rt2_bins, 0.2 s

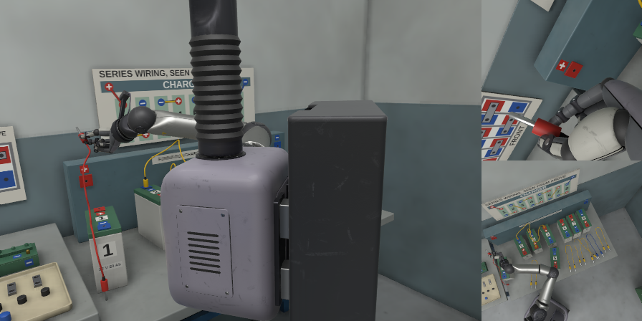R 575 -320 368, 93 37 1, 28 -68 -68, 4, tips 13 26 104, 14 48 105, 5 38 53, -8 36 46. Base. Camera -119 422 503, 31 -92 -22, -95 -31 -4

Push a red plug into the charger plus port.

0 138 115 99 138 165 116 255 128 128 128 128 128 128 128 128 128 128 128 128 128 128 128
